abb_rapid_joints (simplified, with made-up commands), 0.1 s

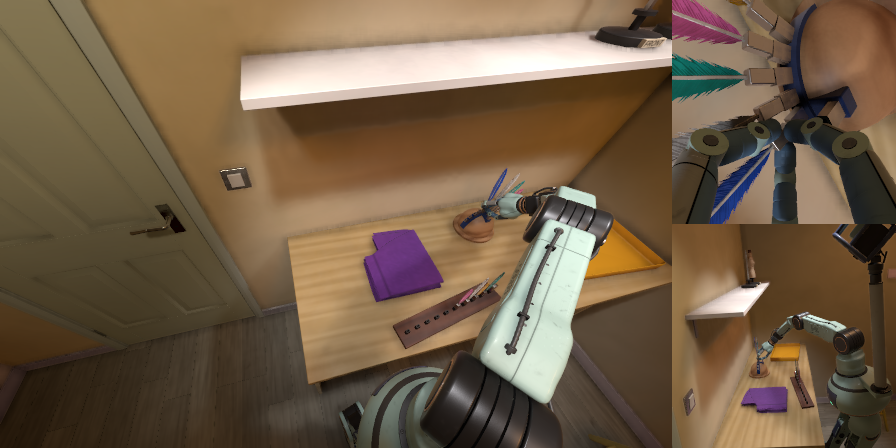R joints 65 75 45 -120 -47 -36, 438 -648 137, 68 -10 -73, -26 90 -36, 7, tips 0 -11 146, 7 5 147, -11 8 146. Torso joints 304. Base. Camera 41 179 834, 60 -26 -76, -40 -92 0
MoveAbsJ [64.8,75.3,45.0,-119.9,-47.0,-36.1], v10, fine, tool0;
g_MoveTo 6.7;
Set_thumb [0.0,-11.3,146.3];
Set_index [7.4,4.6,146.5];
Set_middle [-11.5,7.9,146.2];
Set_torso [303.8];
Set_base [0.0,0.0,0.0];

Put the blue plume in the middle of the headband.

MoveAbsJ [64.7,75.4,44.9,-119.9,-47.0,-36.0], v10, fine, tool0;
g_MoveTo 0.0;
Set_thumb [1.0,-3.3,142.4];
Set_index [-1.5,-0.4,140.6];
Set_middle [-2.5,-0.1,141.2];
Set_base [0.0,-0.2,0.0];
